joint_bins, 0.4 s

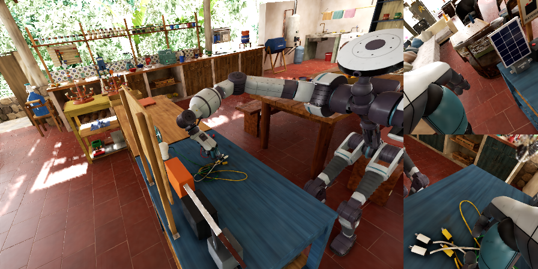R joints 142 50 -116 74 -41 84 98, 764 -345 67, -17 -8 -98, -19 98 -5, 18, tips 24 32 134, 25 85 135, 9 54 93. L joints 117 59 -32 113 75 -112 39, 658 356 381, 0 0 -100, -100 0 0, 119, tips 21 14 152, 30 -130 154, 6 -130 154. Torso joints 276. Base. Camera 1156 395 676, -37 -79 -48, -87 48 -11

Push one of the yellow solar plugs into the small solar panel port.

133 153 122 159 116 70 193 38 128 128 128 128 128 128 128 128 128 128 128 128 128 128 128 128 255 128 128 128 128 128 128 128 128 128 128 128 128 128
